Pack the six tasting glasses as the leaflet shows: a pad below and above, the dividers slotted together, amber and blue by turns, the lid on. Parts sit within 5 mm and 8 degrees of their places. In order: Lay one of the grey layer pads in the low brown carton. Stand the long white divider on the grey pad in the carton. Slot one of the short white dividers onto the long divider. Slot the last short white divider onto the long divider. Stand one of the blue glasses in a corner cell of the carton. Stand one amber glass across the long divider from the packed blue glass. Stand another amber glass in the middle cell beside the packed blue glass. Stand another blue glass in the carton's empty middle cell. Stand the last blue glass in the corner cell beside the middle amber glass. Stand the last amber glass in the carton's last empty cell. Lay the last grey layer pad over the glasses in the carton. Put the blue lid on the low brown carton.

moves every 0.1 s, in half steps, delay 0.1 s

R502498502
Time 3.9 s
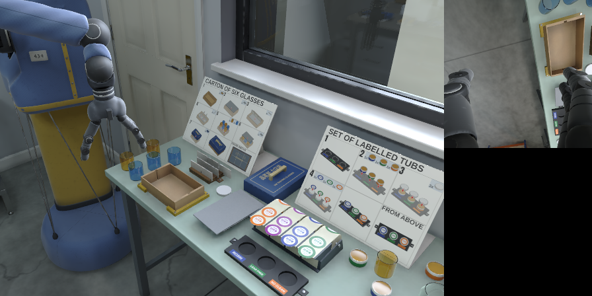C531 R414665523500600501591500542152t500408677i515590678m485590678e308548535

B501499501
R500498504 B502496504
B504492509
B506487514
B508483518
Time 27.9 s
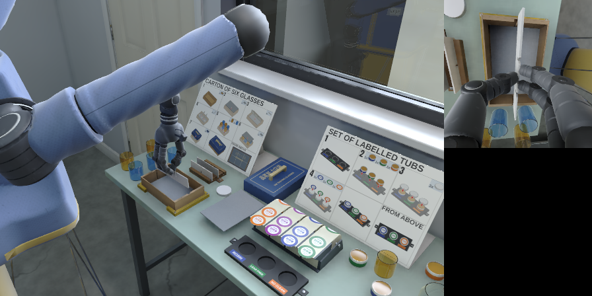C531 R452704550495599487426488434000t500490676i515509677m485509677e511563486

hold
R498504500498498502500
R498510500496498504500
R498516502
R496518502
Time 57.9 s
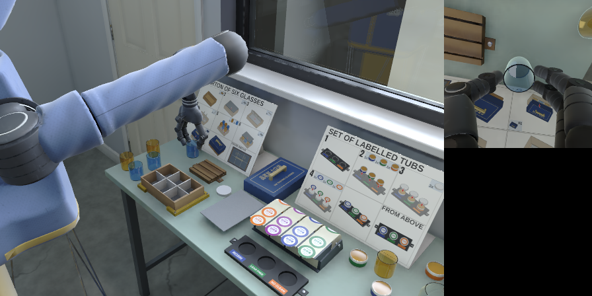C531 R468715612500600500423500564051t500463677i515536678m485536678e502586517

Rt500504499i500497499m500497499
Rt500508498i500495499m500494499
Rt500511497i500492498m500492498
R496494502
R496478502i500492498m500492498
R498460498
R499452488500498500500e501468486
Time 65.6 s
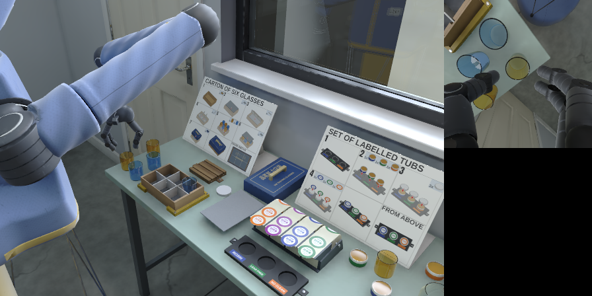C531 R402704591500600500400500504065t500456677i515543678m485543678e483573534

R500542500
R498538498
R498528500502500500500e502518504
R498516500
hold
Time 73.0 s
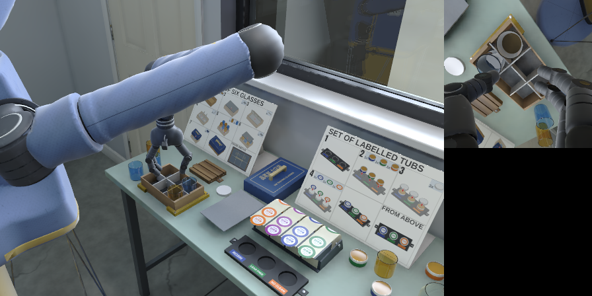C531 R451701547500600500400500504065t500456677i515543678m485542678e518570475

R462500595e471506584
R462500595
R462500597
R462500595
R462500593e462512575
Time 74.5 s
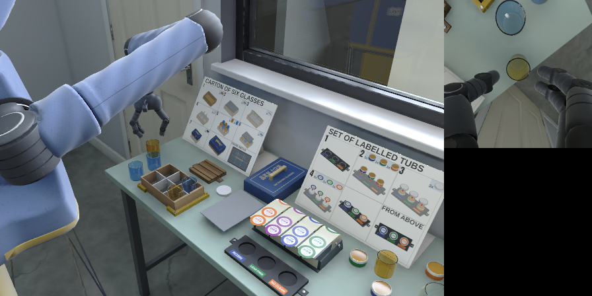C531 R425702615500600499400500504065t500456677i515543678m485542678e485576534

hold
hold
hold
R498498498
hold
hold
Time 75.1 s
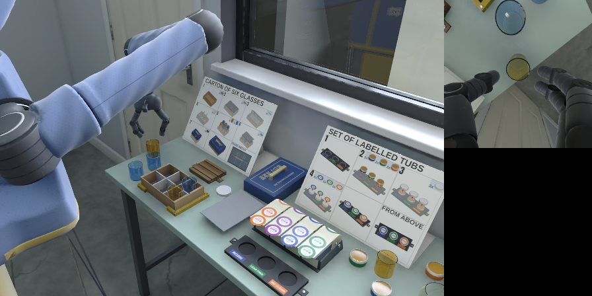C531 R425702614500600500400500504065t500456677i515543678m485542678e485576533

hold
R498512500
R498528502
R500538502e499526510
R500542500e499522508
R498538500e501524506
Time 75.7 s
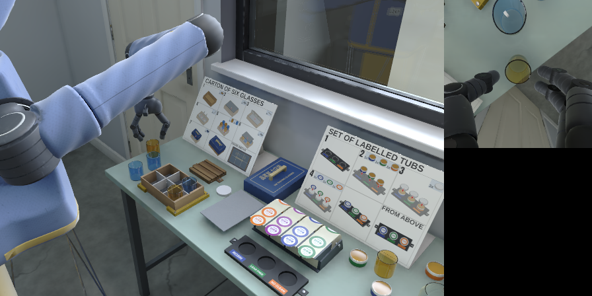C531 R425708615500600500400500504065t500456677i515543678m485542678e485580535

R498528500
R498516500
R498504500
hold
hold
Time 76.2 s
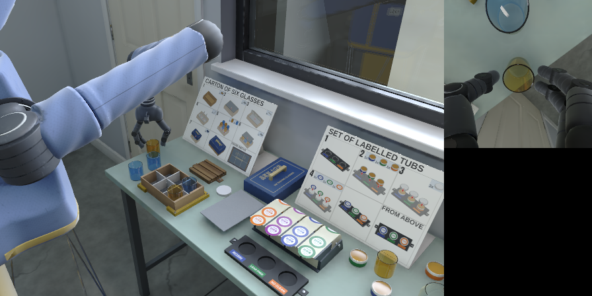C531 R425715615500600500400500504065t500456677i515543678m485542678e485584536

Rt500505500i500495500m500495500
R498500500
Rt500505500i500495500
Rt500505500i500495500m500495500
Rt500505500i500495500m500495500
Rt500505500i500495500
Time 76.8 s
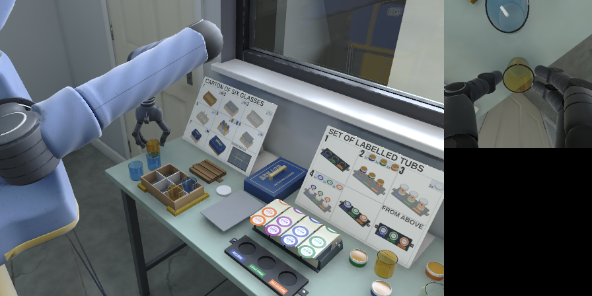C531 R425715615500600500400500504054t500461677i515538678m485537678e485584536

Rt500499500i500495500m500501500
Rt500503500i500498500m500498500
Rt500507498i500496499m500495499
Rt500512497i500494498m500492498
R498496500i500493498
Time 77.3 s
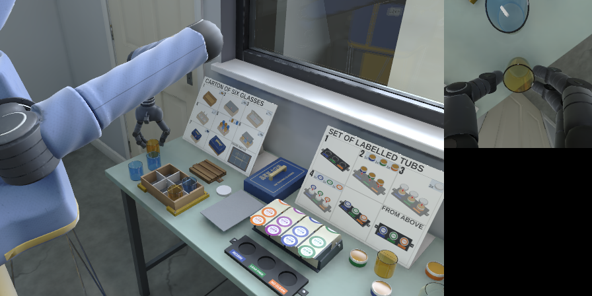C531 R425715615500600500400500504049t500463677i515535678m485536678e485584536

R498480500i500492498m500492498
R498460498m500492499
R498434498
R500416496
R505420484500500500500
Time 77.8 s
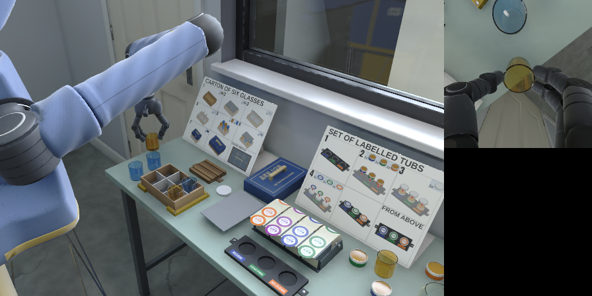C531 R425705615500600500400500504048t500464676i515535678m485535678e485579534

R515438469e517458463
R529462446e532470451
R538482427e547484436
R543494413
R545500411
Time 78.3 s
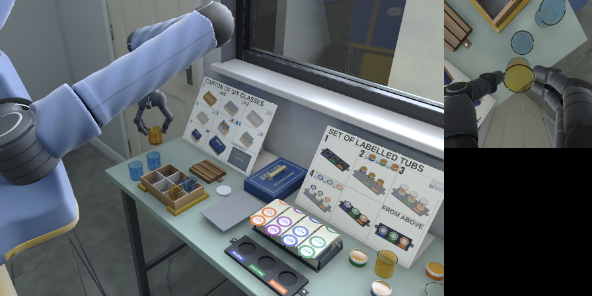C531 R433693601500600501400500504048t500464676i515535678m485535678e493568522

R545502411
R545502411e547496420
R544502411e543494417
R544500409e543498413
R546502409e542502409
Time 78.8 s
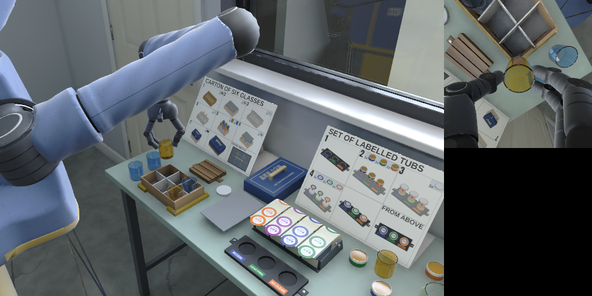C531 R446694576500600501400500504048t500464676i515535678m485535678e507567499

R545502413e538502409
R536506425e531506422
R529510440e523510438
R517520463
R507526483
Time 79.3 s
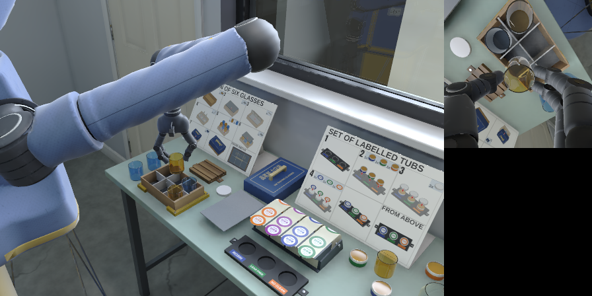C531 R457697556500600501400500504048t500464676i515535678m485535678e516568476

R500518496
R498504500
hold
hold
hold
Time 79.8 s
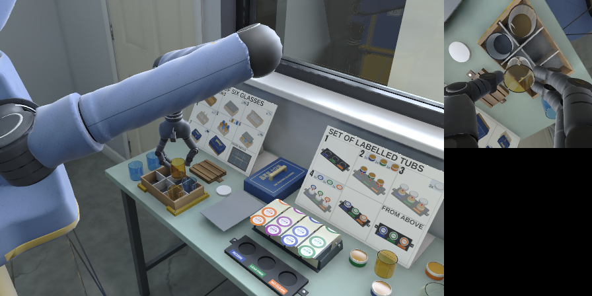C531 R458700554500600500400500504048t500464676i515535678m485535678e518571475

R498498502
R498498504
hold
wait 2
R496514502
R496530502
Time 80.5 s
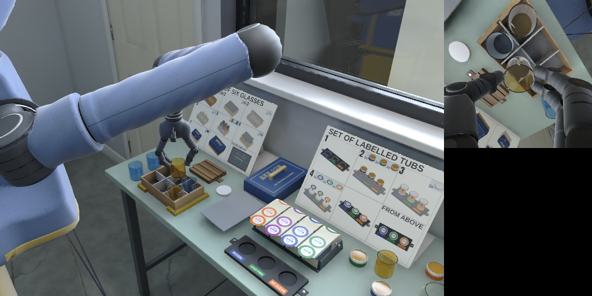C531 R458700555500600500400500504048t500464676i515535678m485535678e518571475

R496540502
R498540500e505530510
R498538500e503526510
R496534500
R496520500
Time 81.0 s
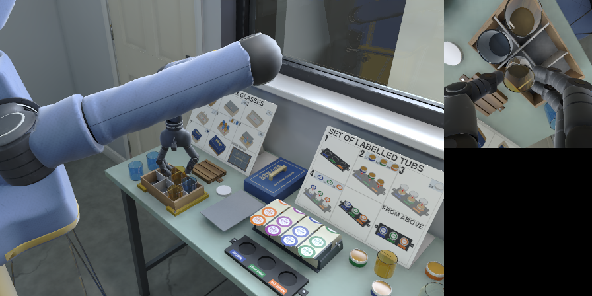C531 R458709555500600500400500504048t500464676i515535678m485535678e519578479

hold
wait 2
Rt500505499i500496499m500496499
Rt500501500i500499500m500499500
Rt500498500i500502500m500502500
Rt500497500i500503500m500503500
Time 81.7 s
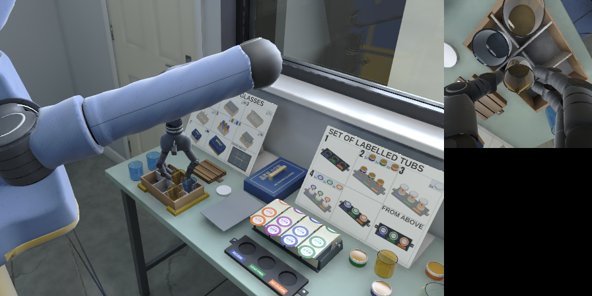C531 R458713555500600500400500504049t500464676i515535678m485535678e519580479

Rt500496500i500504500m500504500
Rt500496500i500505500m500504500
hold
R496496500t500498500i500502500
hold
R496494498
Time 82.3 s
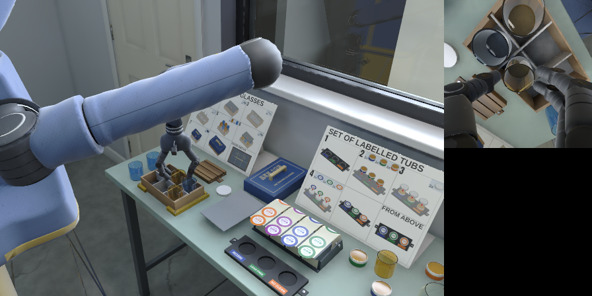C531 R458713555500600500400500504059t500458676i515540678m485540678e519580479

hold
hold
hold
R498480502t500498500i500502500m500503500
R496460502
R492446501t500498500i500502500m500502500
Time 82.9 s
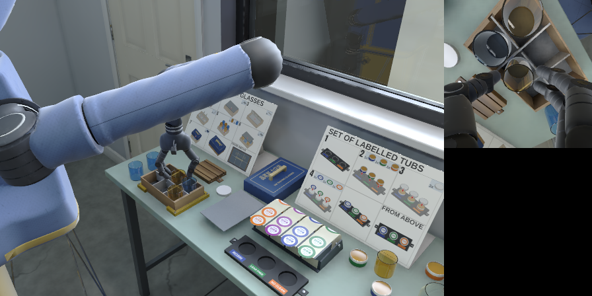C531 R458712555500600500400500504060t500458676i515541678m485540678e519579479

R486446505
R469464513e486474519
R446484524
R423496536
R408502541
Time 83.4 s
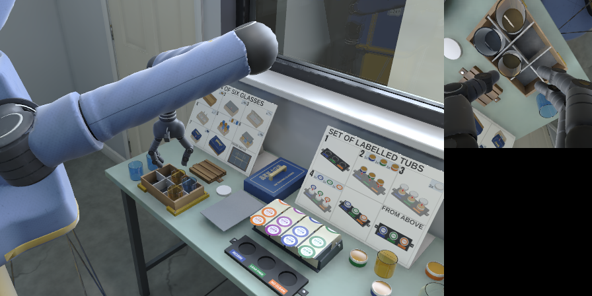C531 R451701557500600500400500504064t500456676i515542678m485543678e515571483

R400504542e460510595
R400502542e456504591
R402502540
R410502539
R429502530
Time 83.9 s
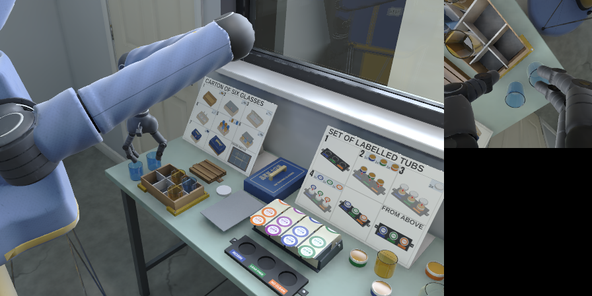C531 R425702568500600500400500504064t500456676i515542678m485543678e503572509

R452502520
R475500510
R492498501
hold
R498498500
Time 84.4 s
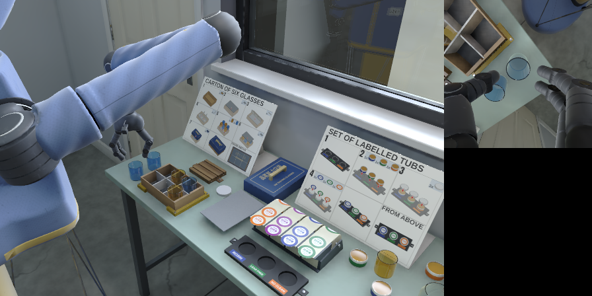C531 R414702573500600500400500504064t500456676i515543678m485543678e497574519

hold
hold
R498500502
hold
hold
R498500500
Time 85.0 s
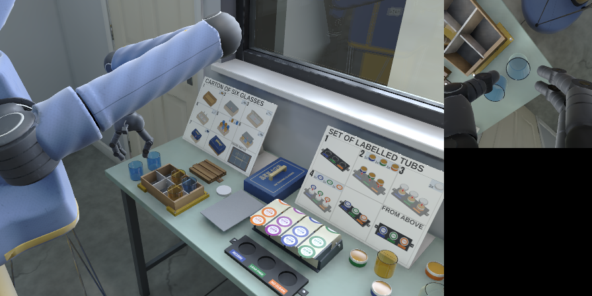C531 R414702573500600500400500504064t500456676i515543678m485543678e497574519

hold
hold
R498512502
R498526502
R498538502e497522512
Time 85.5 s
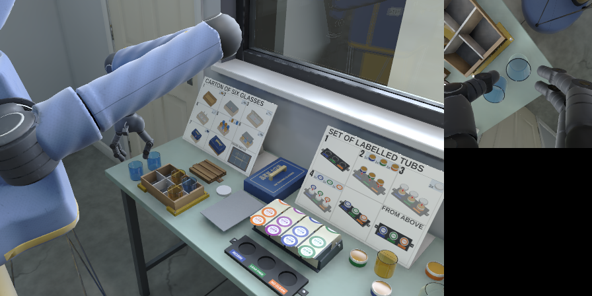C531 R414704573500600500400500504064t500456676i515543678m485543678e497575519

R498542500500502498500e499526512
R498536500
R498528500
R498516500
R498504500
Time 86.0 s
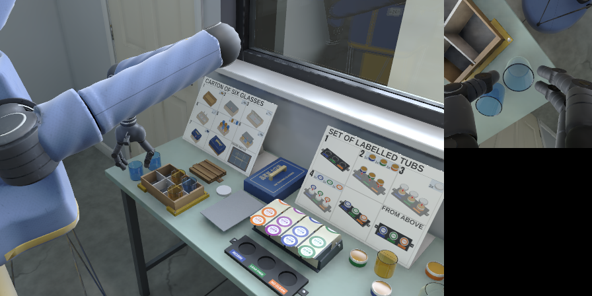C531 R414715573500600500400500505064t500456676i515543678m485543678e497582522

hold
hold
Rt500504500i500496500m500496500
R498500502t500505500i500495500m500495500
Rt500505500m500495500
Rt500505500i500495500m500495500
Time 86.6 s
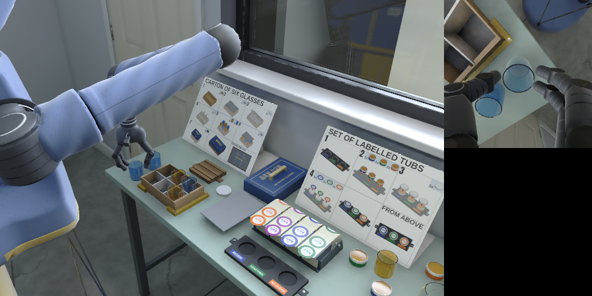C531 R415715573501600500400501505057t500459677i515539678m485539678e497583522

Rt500505500i500495500m500495500
Rt500505500i500495500m500495500
Rt500501500i500495500m500495500
R498498500t500503500i500499500m500498500
Rt500507498i500496499m500496499
Rt500511497i500494498m500494498
R498496500i500493498m500493498
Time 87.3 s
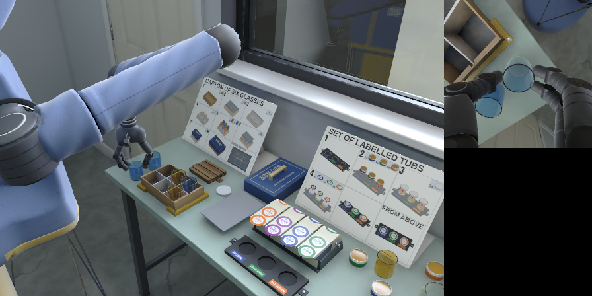C531 R415715573501600500400501505049t500463677i515535678m485535678e497583522

R498482500t500510498i500492498m500492498
R498464500
R498444500
R502432494e504452474
R516438481e518456457
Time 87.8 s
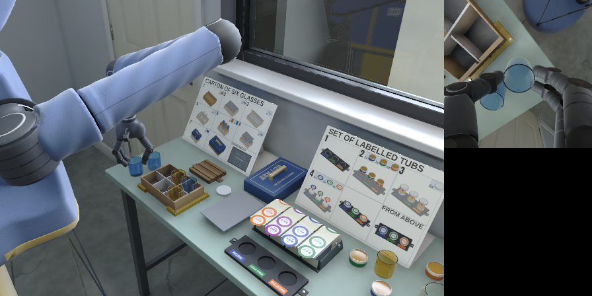C531 R415710573501600500400501505047t500465676i515534678m485534678e497578520

R531456466e531470442
R550468452e540476425
R561474441e545480411
R566478435e548482400
R566478435498498500500e547484396
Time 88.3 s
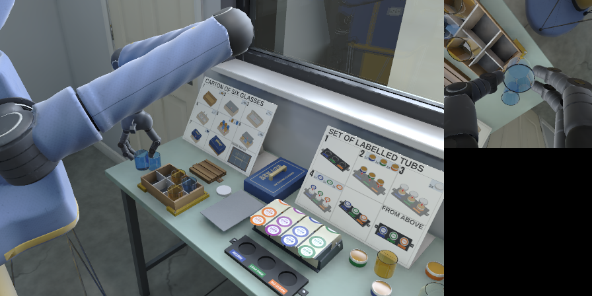C531 R426696563500600501400500505047t500465676i515534678m485534678e505568503

R563478437498498500500e541488397
R557486443e536494405
R546504452e528508426
R533524467e522522456
R517534483e515532483
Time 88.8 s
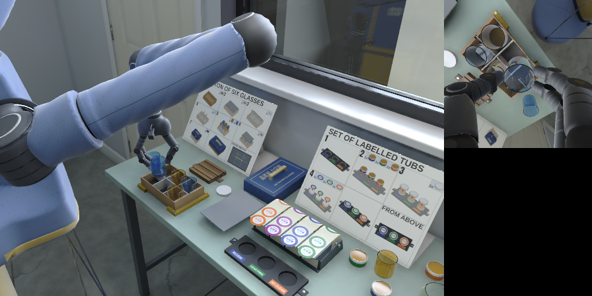C531 R443693546500600501400500504047t500465676i515534678m485534678e515566478

R506534495e512528495
R500520498
hold
hold
hold
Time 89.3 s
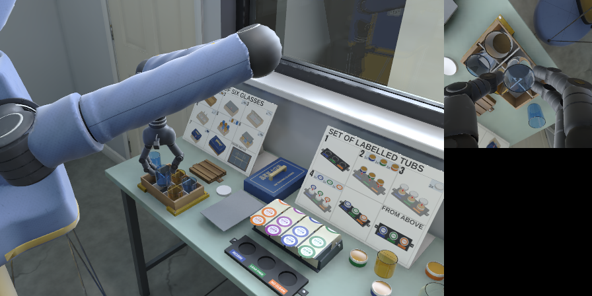C531 R446700544500600500400500504047t500465676i515534678m485534678e518571476

R498510502
R498522502
R498528500
R498530500
R496530500
